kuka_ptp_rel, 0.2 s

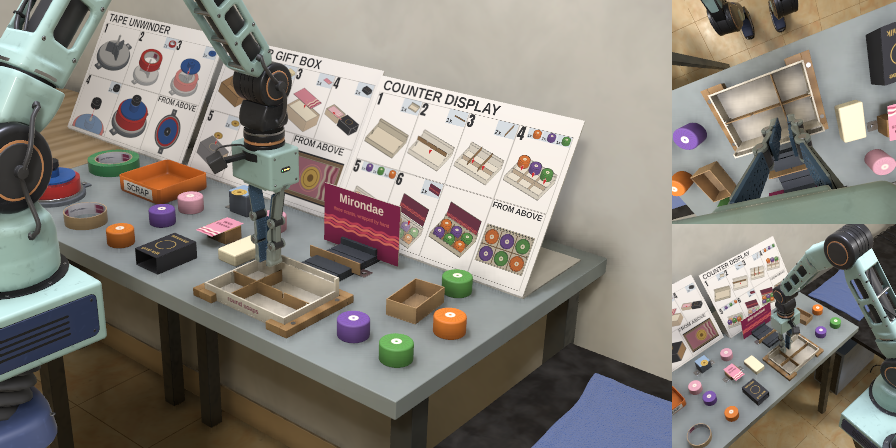R joints -7 34 -4 112 4 33 2, 484 27 71, 1 0 -100, 2 100 0, 14. Torso joints 372. Base. Camera -462 -1049 739, 66 64 -40, 70 -71 0

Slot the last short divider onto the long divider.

PTP_REL {A1 -1.22, A2 0.17, A3 -2.17, A4 -2.44, A5 1.81, A6 2.35, A7 6.10}
